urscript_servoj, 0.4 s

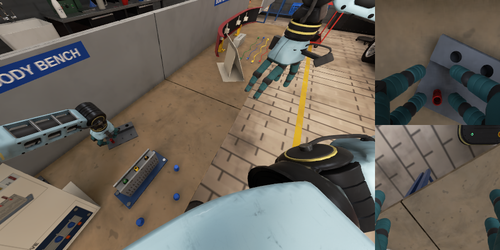R joints 34 121 -15 116 -57 98 105, 314 -421 328, 0 0 -100, 0 100 0, 112, tips 19 -66 131, 19 66 131, -19 66 131, -19 -66 131. L joints 95 26 -118 81 -103 64 2, 588 170 44, 29 17 -94, 50 -86 0, 25, tips 19 21 131, 19 -21 131, -19 -21 131, -19 21 131. Torso joints 696. Base. Camera 120 -35 569, 55 -27 -79, -45 -90 0
servoj([0.5991, 2.1122, -0.2589, 2.0258, -0.9901, 1.7105, 1.8346]) # right
rq_move(0) # right
set_thumb([0.019, -0.066, 0.131]) # right
set_index([0.019, 0.066, 0.131]) # right
set_middle([-0.019, 0.066, 0.131]) # right
set_ring([-0.019, -0.066, 0.131]) # right
servoj([1.6621, 0.4569, -2.0617, 1.4165, -1.7926, 1.1188, 0.0272]) # left
rq_move(197) # left
set_thumb([0.019, 0.021, 0.131]) # left
set_index([0.019, -0.021, 0.131]) # left
set_middle([-0.019, -0.021, 0.131]) # left
set_ring([-0.019, 0.021, 0.131]) # left
set_torso([0.696])
set_base([0.000, 0.000, 0.0000])

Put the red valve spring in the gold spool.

servoj([1.6624, 0.4609, -2.0628, 1.4213, -1.7958, 1.1160, 0.0298]) # left
rq_move(219) # left
set_thumb([0.019, 0.016, 0.131]) # left
set_index([0.019, -0.016, 0.131]) # left
set_middle([-0.019, -0.016, 0.131]) # left
set_ring([-0.019, 0.016, 0.131]) # left
